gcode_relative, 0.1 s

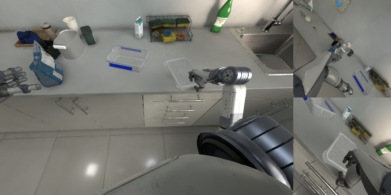R 348 -384 854, 8 -1 -100, 99 -10 8, 17, tips 17 24 106, 17 69 107, 6 44 74, -10 40 67, -21 39 60. L 417 202 1076, 49 -82 -31, -84 -54 10, 96, tips 15 12 123, 21 -106 124, 4 -106 125, -13 -107 122, -28 -104 102. Camera 104 -26 1306, 49 -20 -85, -38 -93 0

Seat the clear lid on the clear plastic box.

T1 G91 G1 X0.0 Y0.2 Z-2.6 A0.0 B0.0 C0.0 S17.3
